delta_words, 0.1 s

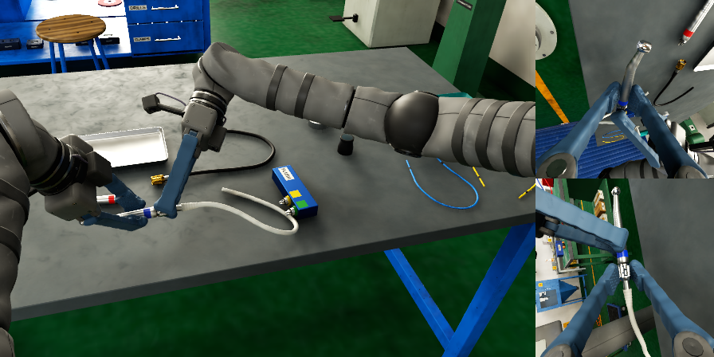R -136 488 525, -29 54 -79, -13 79 59, 16. L -184 487 505, 35 84 42, -25 -35 90, 14. Camera 588, 3 63 78, 100 -4 0

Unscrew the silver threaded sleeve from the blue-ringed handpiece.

R right 1 up 1 near 1 tipaway 19 ccw 1 tipleft 5 close 16 L right 0 tipaway 0 close 14
